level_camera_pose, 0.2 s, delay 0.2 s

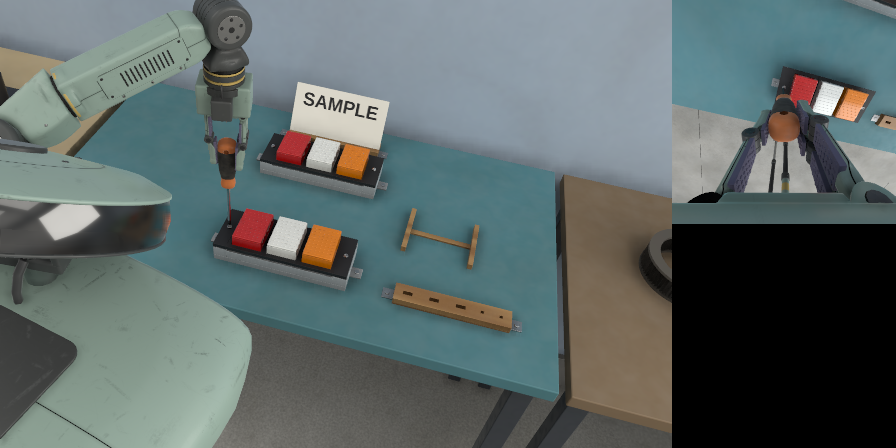R -124 668 830, 0 100 0, 100 0 0, 31. Base. Camera 894, 7 70 71, 100 -10 0
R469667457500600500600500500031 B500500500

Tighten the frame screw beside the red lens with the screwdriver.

R470667458500600500559500581000
